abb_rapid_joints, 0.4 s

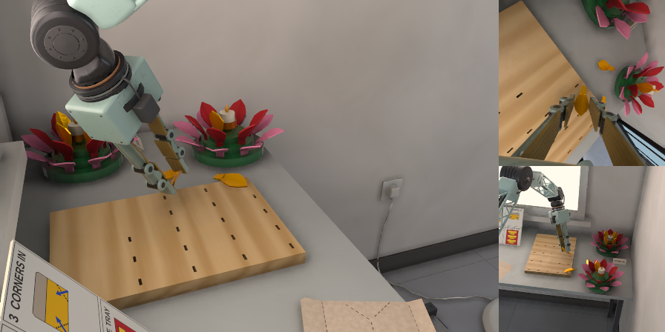R joints -21 53 77 -24 71 41, 860 170 92, -14 -47 -87, -10 -87 48, 39. Torso joints 28. Base. Camera 465 843 506, 29 -84 -46, -94 -33 0
MoveAbsJ [-20.5,52.8,76.8,-24.5,70.6,40.8], vmax, fine, tool0;
g_MoveTo 38.9;
Set_torso [28.0];
Set_base [0.0,0.0,0.0];

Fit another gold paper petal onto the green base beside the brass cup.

MoveAbsJ [-20.4,54.0,75.6,-21.5,79.1,24.9], vmax, fine, tool0;
g_MoveTo 38.8;
